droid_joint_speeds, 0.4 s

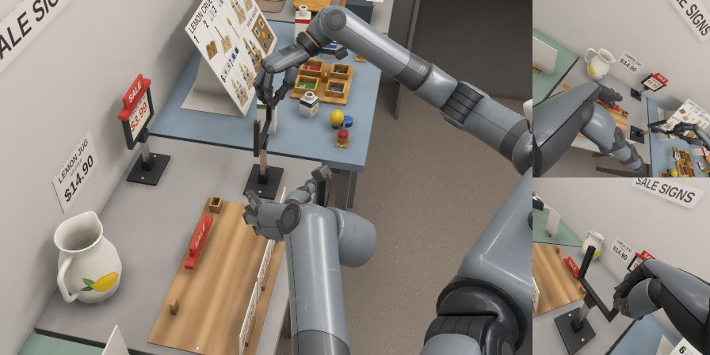R joints 60 43 -22 70 95 -75 -29, 710 -161 213, 2 34 -94, 53 79 30, 0, tips 18 42 122, 24 52 123, 6 60 126, -13 52 121. L joints -38 99 64 139 -97 50 -43, 441 143 320, 50 -79 -36, -70 -61 37, 96, tips 17 13 122, 29 -106 123, 6 -107 125, -18 -107 121. Torso joints 593. Camera 7 713 1059, 46 -55 -70, -77 -63 -1

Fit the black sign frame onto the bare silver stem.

[0.00, -0.01, 0.00, -0.01, 0.00, 0.00, -0.01, 1.00, 0.002, 0.011, -0.007, 0.000, -0.005, -0.002, 0.000, -0.003, -0.001, 0.000, 0.000, 0.000, 0.00, 0.00, 0.00, 0.00, 0.00, 0.00, 0.00, 0.00, 0.000, 0.000, 0.000, 0.000, 0.000, 0.000, 0.000, 0.000, 0.000, 0.000, 0.000, 0.000, 0.000]
